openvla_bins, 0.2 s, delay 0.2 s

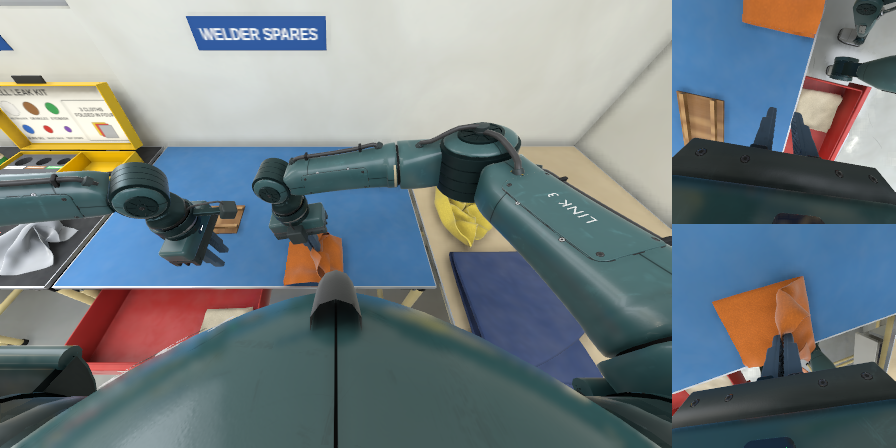R -52 53 541, 25 60 76, 97 -15 -20, 3. L -252 68 484, 9 54 83, 0 84 -55, 22. Base. Head 0 52. Camera 1336, 0 -62 -78

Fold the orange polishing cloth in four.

116 135 137 127 134 123 0 128 128 128 128 128 128 51 128 128 128 128 128
